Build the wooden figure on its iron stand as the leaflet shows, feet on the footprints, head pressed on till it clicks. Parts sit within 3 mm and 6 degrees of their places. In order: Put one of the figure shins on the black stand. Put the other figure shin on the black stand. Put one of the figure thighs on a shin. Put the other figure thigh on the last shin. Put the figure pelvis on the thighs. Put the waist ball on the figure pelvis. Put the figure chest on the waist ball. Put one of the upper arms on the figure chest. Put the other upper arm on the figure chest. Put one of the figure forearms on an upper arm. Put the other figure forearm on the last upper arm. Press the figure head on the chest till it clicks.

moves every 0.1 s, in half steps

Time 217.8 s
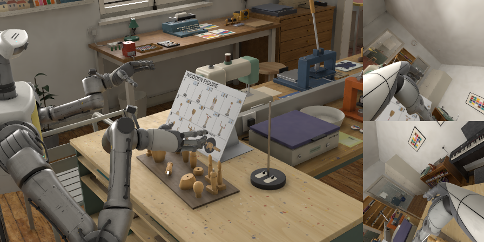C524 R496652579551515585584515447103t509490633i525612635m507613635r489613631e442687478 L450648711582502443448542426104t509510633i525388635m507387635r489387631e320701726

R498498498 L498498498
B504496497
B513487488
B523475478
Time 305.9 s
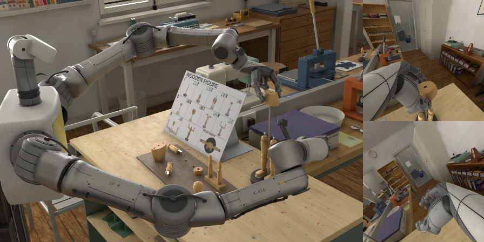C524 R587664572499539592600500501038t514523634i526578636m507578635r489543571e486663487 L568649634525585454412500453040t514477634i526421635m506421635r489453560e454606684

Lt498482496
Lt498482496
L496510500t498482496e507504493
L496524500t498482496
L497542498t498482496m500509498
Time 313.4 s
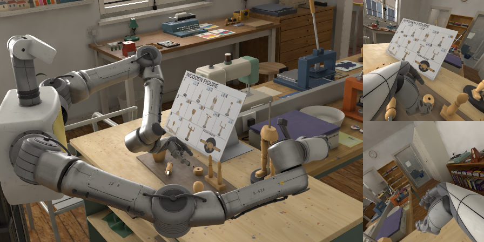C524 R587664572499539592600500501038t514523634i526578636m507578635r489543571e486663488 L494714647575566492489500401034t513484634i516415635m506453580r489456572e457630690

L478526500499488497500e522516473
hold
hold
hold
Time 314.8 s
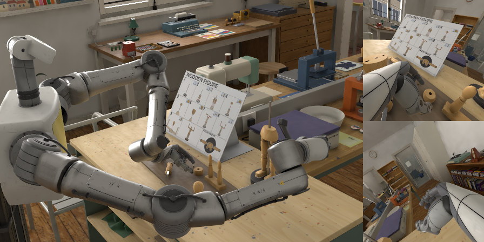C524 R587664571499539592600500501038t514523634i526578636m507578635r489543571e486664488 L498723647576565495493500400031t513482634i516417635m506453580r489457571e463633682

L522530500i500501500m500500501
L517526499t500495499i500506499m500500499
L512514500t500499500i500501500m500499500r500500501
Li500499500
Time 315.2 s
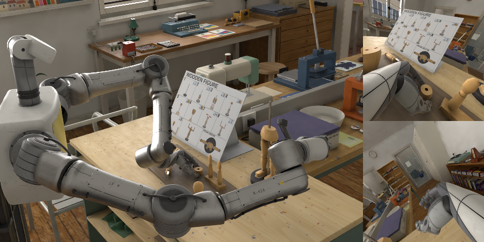C524 R587664572499539592600500501038t514523634i526578636m507578635r489543571e486663488 L503728647576565495493500400026t514479634i516421635m506453579r489457571e464637680

Lm500500501
Lt500501500i500501500
Lt501497500i500504500
Lt501496500
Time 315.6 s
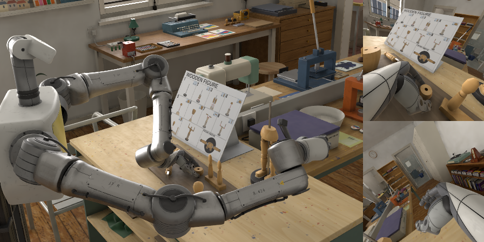C524 R587664571499539592600500501038t514523634i526578636m507578635r489543571e486663488 L503728647575565494493500400025t514478634i517420635m506453580r489457571e464636681

Li500504500
L497500501t501497500i500504500
Lt501497500i500504500
Li500499500
Li500503500r500500499
Lt500492499i500508499m500500497r500500497
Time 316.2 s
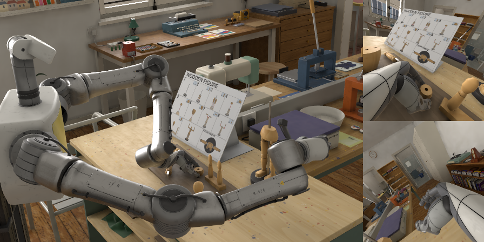C524 R587664571499539592600500501038t514523634i526578636m507578635r489543571e486663488 L503728647575565494493500400022t514476634i517422635m506453580r489457571e464637680

Lt501488498i501513497
Lt500488497m500500496r500500497
Lt501486497i501513497m500500497r500500497
Lt501486497m500500497r500500497
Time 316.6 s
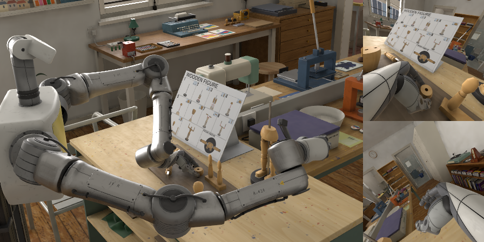C524 R587664571499539592600500501038t514523634i526578636m507578635r489543571e486663488 L502728647575565494493500400020t514475634i516425635m507453576r489456567e464637680

Lt501487498m500500497r500500497
Lt501487497m500500497r500499497
L497496501t501487497m500500497r500499497
L499474502t501487497m500500497r500499497
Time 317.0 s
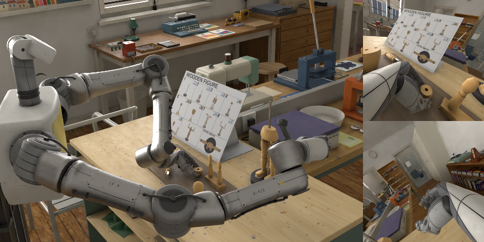C524 R587664571499539592600500501038t514523634i526578636m507578635r489543571e486663488 L502728647575566494493500400020t514475634i516425635m507453572r489456563e464636681

L500444500t500489498i502511498m500500497
L508416498500504500500t500493499i502507499m500499498r500499498
L519400496500506500500t500494499i501506499r500499500
L532394494500510500500t500494499m500499500
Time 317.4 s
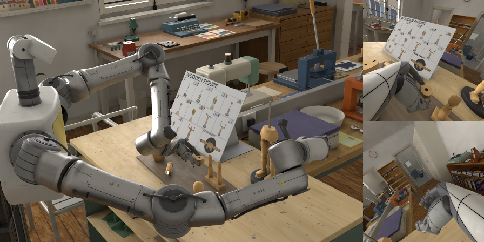C524 R587664572499539592600500501038t514523634i526578636m507578635r489543571e486663488 L505712647575566493491500400021t514475634i517424635m507452569r489455561e460623684

L542396494498514499500t500494499i500506499m500500501r500500501
L549398493498516499500t500494499m500500502r500500501e460418518
L552400493500516500500t500494499r500500501
L553400491500518500500t500494499r500500501
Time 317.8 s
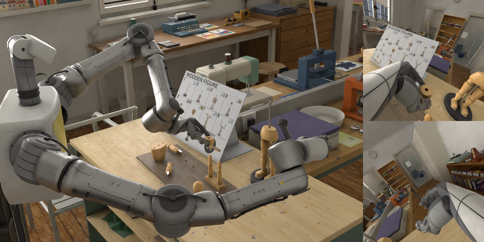C524 R587664572499539592600500501038t514523634i526578636m507578635r489543571e486663488 L515691645574566485480500402021t514475634i516424635m507452571r489454562e452606687

L556400490500518500500t500494499
L558402492500518500500t500492499i501507499
L559404490500520500500t499491498i501509498m500500499r500500499
L563408490498522499500t500490498i502510498m500500498e470466507
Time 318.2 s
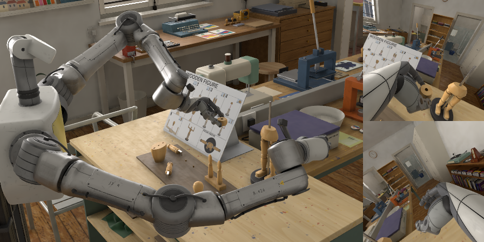C524 R587664572499539592600500501038t514523634i526578636m507578635r489543571e486663488 L527671642571566475467500406021t514475634i516424635m507452571r489454563e443595691

L567412491498522499500t500489498i502511498m500499498r500499498
L574418488499524497500t500487497i502512497
L582424486501526498500t500487497i501513497
L591438487500530500500t500487497m500500499
